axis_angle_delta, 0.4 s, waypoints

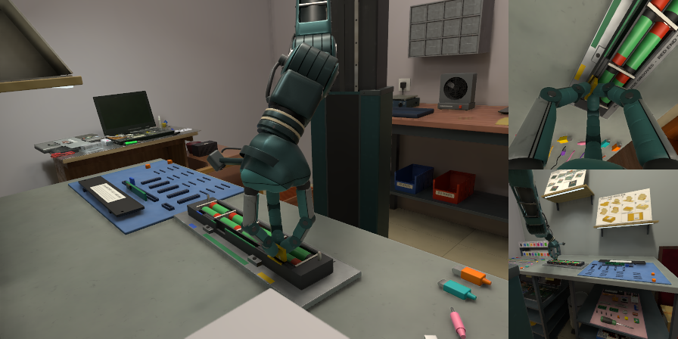R 576 222 907, 0 0 -100, -96 26 0, 3, tips 0 -13 153, 7 4 152, -8 4 151. Base. Camera 943 507 1161, -72 -63 -29, -64 77 -8

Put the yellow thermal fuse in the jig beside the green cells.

position: 0.0 0.0 -0.8; rotation: -0.08 -0.11 -0.99 0.2; gripper: 0.0; thumb: 0.1 0.8 -0.4; index: -0.3 -0.6 -0.3; middle: 0.2 -0.6 -0.2
base: 0.0 0.0 0.0
